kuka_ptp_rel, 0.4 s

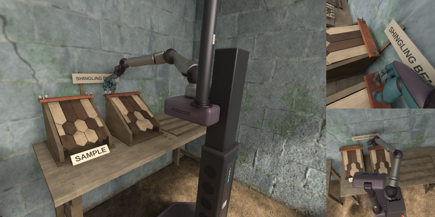R joints 21 71 66 59 -51 45 -16, 742 146 1087, 0 0 -100, 74 68 1, 29, tips 15 16 124, 15 77 125, 6 44 75, -10 40 66, -22 39 59. Torso joints 816. Base. Camera -386 706 1264, 68 -69 -25, -71 -71 4

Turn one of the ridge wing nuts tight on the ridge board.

PTP_REL {A1 0.72, A2 1.39, A3 1.87, A4 -1.95, A5 1.40, A6 2.56, A7 -6.06}
GRIP(29.2)
